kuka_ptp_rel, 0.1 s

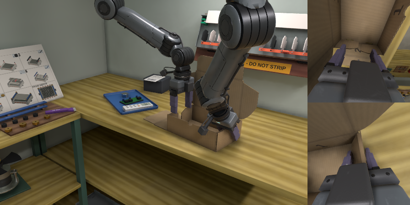R joints 3 15 -76 61 29 -27 46, 307 -62 29, 58 13 -81, 22 -98 0, 40. L joints -5 26 -47 88 -29 -61 0, 230 144 80, 1 0 -100, -97 -23 -1, 77. Torso joints 745. Base. Camera -419 -751 512, 47 81 -35, 87 -50 0

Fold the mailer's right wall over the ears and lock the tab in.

R: PTP_REL {A1 0.01, A2 0.01, A3 0.02, A4 0.01, A5 -0.06, A6 0.04, A7 0.03}
R: GRIP(0.4)
L: GRIP(76.9)
